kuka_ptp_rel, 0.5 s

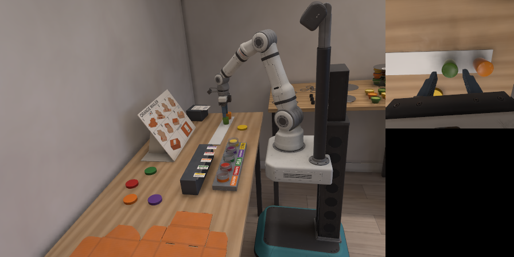R joints 30 13 118 0 49 -31, 436 -213 76, 0 0 -100, 3 -100 0, 54. Torso joints 413. Base. Camera 47 1439 730, 32 -86 -39, -95 -29 -13

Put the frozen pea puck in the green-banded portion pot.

PTP_REL {A1 -0.04, A2 1.25, A3 0.85, A4 0.00, A5 -2.11, A6 0.04}
